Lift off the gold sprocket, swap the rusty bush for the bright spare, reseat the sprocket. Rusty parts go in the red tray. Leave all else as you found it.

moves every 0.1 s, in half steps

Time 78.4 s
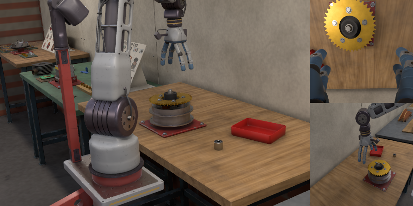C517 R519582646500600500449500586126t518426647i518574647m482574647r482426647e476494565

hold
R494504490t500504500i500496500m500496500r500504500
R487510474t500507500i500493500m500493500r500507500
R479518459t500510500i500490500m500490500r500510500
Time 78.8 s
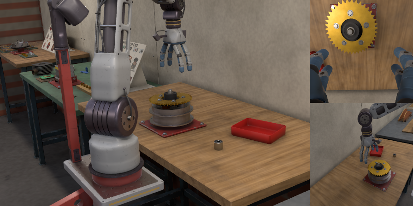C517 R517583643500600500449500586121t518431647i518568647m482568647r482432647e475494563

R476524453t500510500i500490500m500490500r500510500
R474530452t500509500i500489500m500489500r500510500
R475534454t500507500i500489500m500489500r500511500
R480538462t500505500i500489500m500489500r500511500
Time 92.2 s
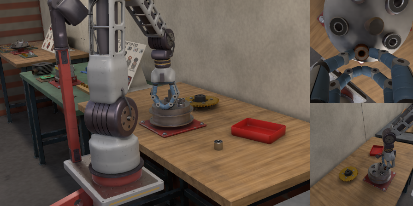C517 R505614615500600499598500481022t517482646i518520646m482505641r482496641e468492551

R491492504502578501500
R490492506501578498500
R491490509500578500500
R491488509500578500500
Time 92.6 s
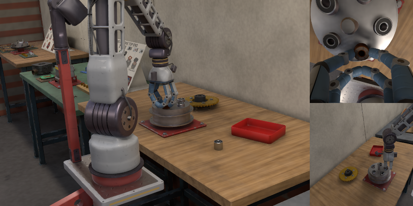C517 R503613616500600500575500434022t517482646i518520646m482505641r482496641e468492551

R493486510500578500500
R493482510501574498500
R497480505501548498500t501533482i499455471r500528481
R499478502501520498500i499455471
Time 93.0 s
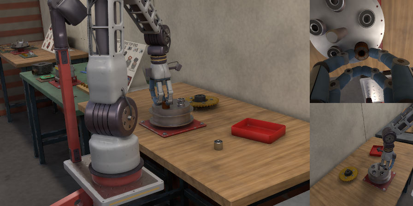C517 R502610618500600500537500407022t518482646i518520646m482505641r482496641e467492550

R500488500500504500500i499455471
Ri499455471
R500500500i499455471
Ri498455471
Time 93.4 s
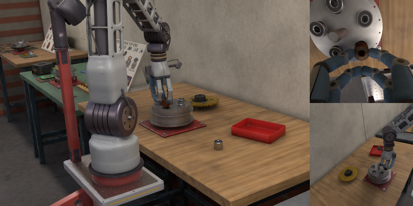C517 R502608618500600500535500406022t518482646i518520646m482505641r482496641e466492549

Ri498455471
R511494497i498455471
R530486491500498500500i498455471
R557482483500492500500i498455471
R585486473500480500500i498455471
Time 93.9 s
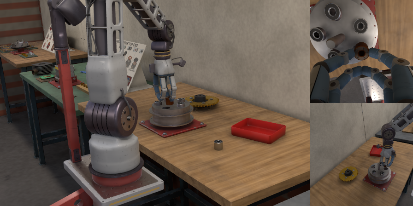C517 R507606616500600500537500407022t518482646i518520646m482505641r482496641e467491548

R604492468500470500500i498455471
R614498466500466500500i498455471
R614502466498464499500i498455471
R614506466498462499500i498455471
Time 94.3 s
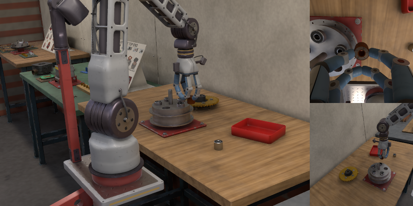C517 R529605610499600500557501418022t518482646i518520646m482505641r482496641e473492552

R612508465499462497500i498455471
R614510466499462497500i498455471
R612512465499464497500i498455471
R614516466500464500500i498455471
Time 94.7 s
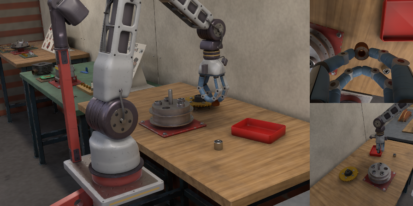C517 R552607603500600500576500435022t518482646i518520646m482505641r482496641e485495557

R612520465500464500500i498455471
R611522467498462499500i498455471
R609528468499468497500i498455471
R609534468501478498500i498455471
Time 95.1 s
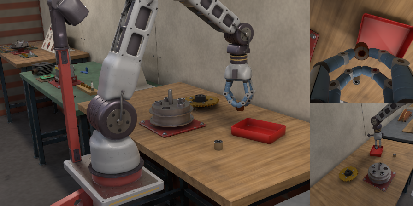C517 R574612596500600500589500455022t518482646i518520646m482505641r482496641e501500561

R592542473501488498500i498455471
R565544481i498455471
R533536490i497455471
R514518496i497455471
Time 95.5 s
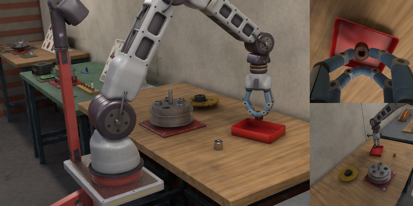C517 R588620592500600500592500460022t518482646i518520646m482505641r482496641e514506562

Ri497455471
Ri497455471
Ri497455471
R500504500i497455471
R500522500i497455471
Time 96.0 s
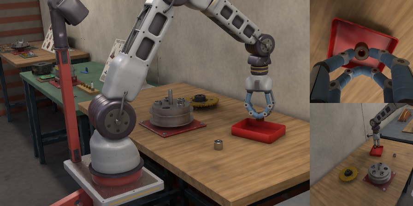C517 R589621592500600500592500460022t518482646i518520646m482505641r482496641e514507562

R500540500i497455471
R500550500i497455471
R500548500i497455471
R498538499i497455471
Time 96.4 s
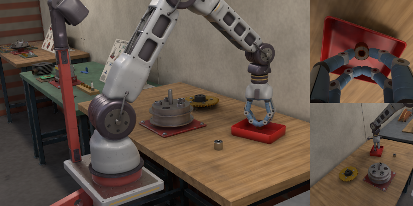C517 R589628592500600500592500460022t518482646i518520646m482505641r482496641e518509564

R498526499i497455471
R500510500i497455471
Rt501532483i497455471
Ri497455471
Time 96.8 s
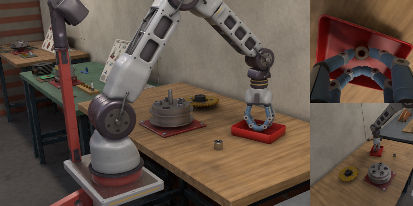C517 R589633592501600500592500460022t518482646i518520646m482505641r482496641e520510564

Ri497455471
Ri497455471
R500502500499498502500t500517493i498474489m500484492r500515492
R500500500t499500500i500499500m500499500r500501500
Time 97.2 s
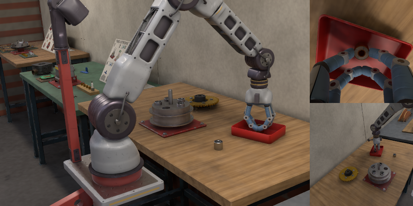C517 R589632592500600500592500460022t519482646i518520646m482506641r482496641e520510564

Ri500500501m500501500r500499500
Rt500499500i500501500
R499500502m500500499r500500499
Rt500499499i500500499m500500499
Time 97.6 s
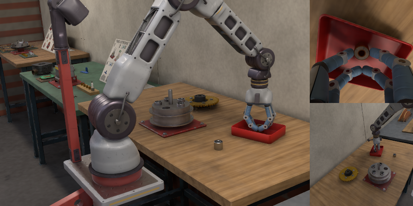C517 R588632592500600500592500461027t519479646i518523647m482508642r482494641e520510564

Rt500496499i500503499m500504500r500496500
Rt500491500i500508500m500514503r500484504
R500488500t500488501i500512500m500520504r500478505
R501470498m500520504r500479504
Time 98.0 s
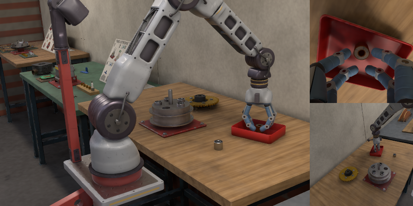C517 R588632592500600500592500461041t519471646i518529646m482518644r482482644e519510564

R496448495500498500500t500496500i500505500m500514502r500486502
R488436489500490500500i500501500r500492501
R472438480500480500500
R460452469500470500500
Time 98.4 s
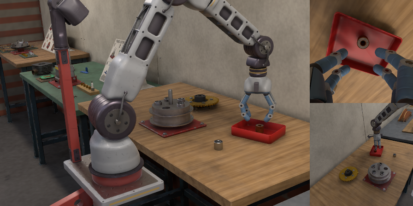C517 R586621590500600500594500467050t519467646i518534646m482532646r482468646e512505561

R450468462500466500500
R446480457500464500500
R443488455499464502500
R443494455499462502500
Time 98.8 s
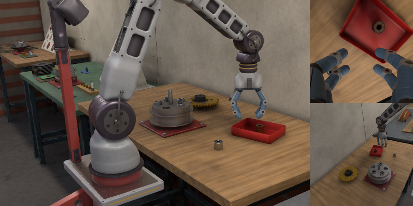C517 R575616582500600500600500491050t519467646i518533646m482532646r482467647e501499556

R443500455499462502500
R443506455500464500500
R443510455500464500500
R444514456500462500500
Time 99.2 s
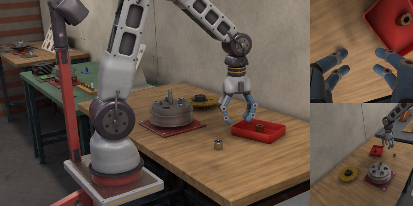C517 R564616573500600500599499516050t519467646i518533646m482532646r482467647e492496551

R443518455499464502500
R439524453499470502500
R445530459500478500500
R456536467
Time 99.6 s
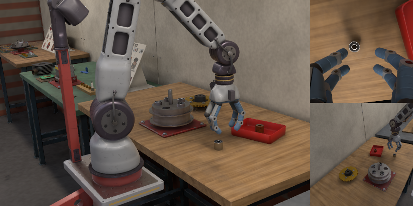C517 R553621564500600500593500537050t519467646i518533646m482532646r482467647e485494547

R473530478
hold
hold
hold
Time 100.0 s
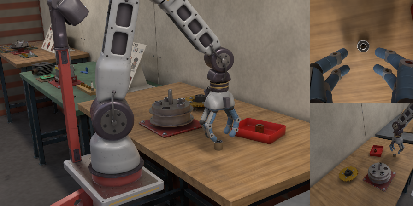C517 R549625561500600500592500538050t519467646i518533646m482532646r482467647e485494547

hold
R503514504
R505526507
R506534506
R504532502
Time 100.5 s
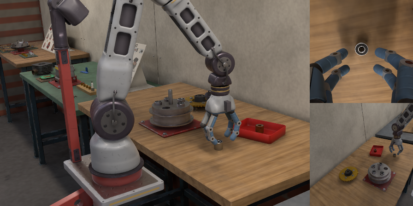C517 R550629562500600500592500538050t519467646i518533646m482532646r482467647e489495548

R500528500
R499518502
R500508500
hold
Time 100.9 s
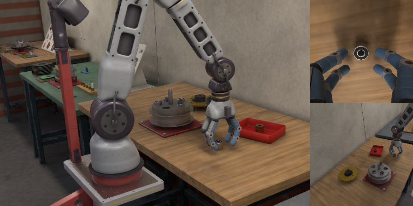C517 R550633562500600500592500538050t519467646i518533646m482532646r482467647e493496549

hold
hold
R500502500t500501500i500499500m500499500r500502500
Rt500505500i500495500m500496500r500505500
Rt500508500i500492500m500492500r500509500
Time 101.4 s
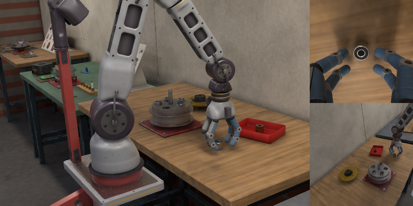C517 R550633562500600500592500538045t519470646i518531646m482530646r482470647e493496549

Rt500510500i500489500m500489500r500511500
Rt500511500i500488500m500489500r500512500
Rt500511500i500488500m500489500r500512500
Rt500502499i500497499m500497499r500504499
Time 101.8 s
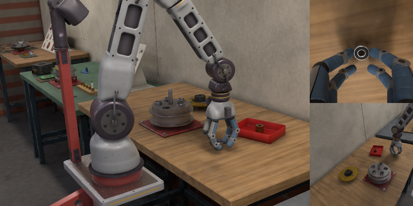C517 R550633562500600500592500538026t519480647i518522647m482518646r482483647e493496549

Rt500512495i500481492m500484493r500517492
Rt499523488i500465481m500471483r500529482
Rt499529485i500459476m500465479r500535478
Rm500476485r500524485
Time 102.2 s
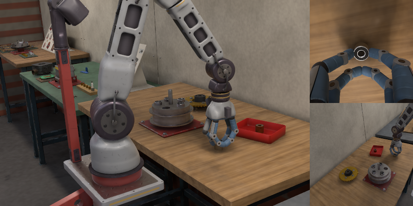C517 R550633562500600500592500538023t518481645i518520645m482506640r482496640e493496549

Rt500530484i500459476m500475485r500525485
Rt501530485i500459477
R499488502
R495468504
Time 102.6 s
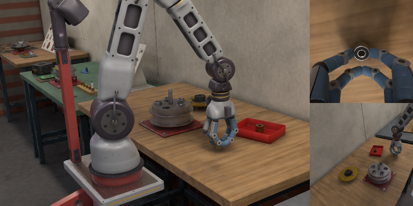C517 R550632562500600500592500538022t519482645i518520645m482506641r482496640e492496549

R486444517
R471430537
R458428557
R448434567
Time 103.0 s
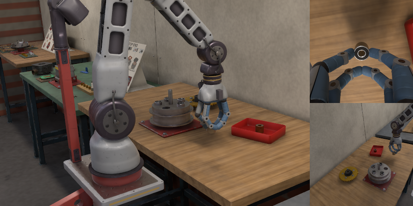C517 R543619570501600500592499538022t519482645i518520645m482506641r482496640e479493547

R441444575
R437452577
R437460582
R436464584
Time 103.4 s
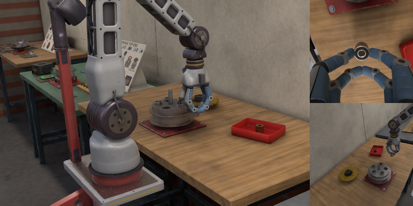C517 R533610584501600500592499538022t519482645i518520645m482506641r482496640e467491544

R433470584
R433474584
R433478586
R433482589
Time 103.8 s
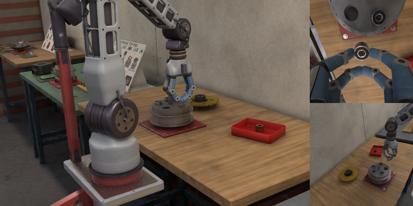C517 R517604603501600500592499538022t519482645i518520645m482506641r482496640e463491542

R438492580
R448504567
R463516546
R481528526
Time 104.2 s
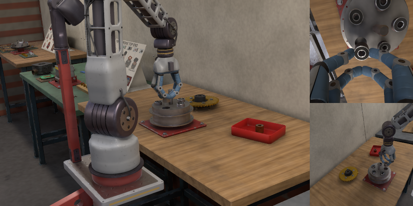C517 R508605615500600500592500538022t519482645i518520645m482506641r482496640e466491546

R495528509
hold
R500504500500500500500
hold
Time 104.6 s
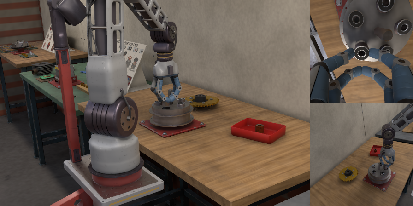C517 R508608615500600500592500538022t519482645i518520645m482506641r482496640e467492548

hold
R498506499
R498512499
R498514499
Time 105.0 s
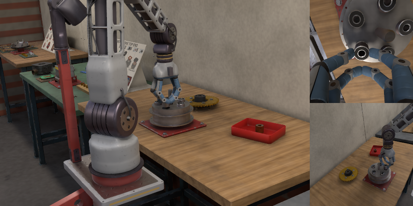C517 R507610615500600500592500538022t519482645i518520645m482506641r482496640e467492549

R500510500500504500500
R496508498500530500500
R492508498500558500500
R488508498500574500500
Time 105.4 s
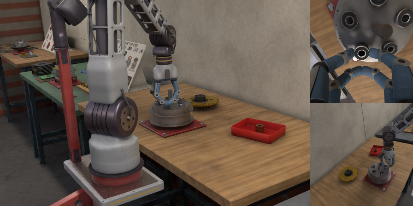C517 R506611615500600500599500513022t519482645i518520645m482506641r482496640e468492550

R487508500500576500500
R488508500500576500500
R489508503500578500500
R488510505500578500500
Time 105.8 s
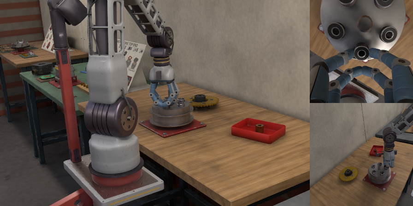C517 R504612615500600500592500462022t519482645i518520645m482506641r482496640e468492550

R488510505500578500500
R490510506500578500500
R492510507500578500500
R493512510500578500500
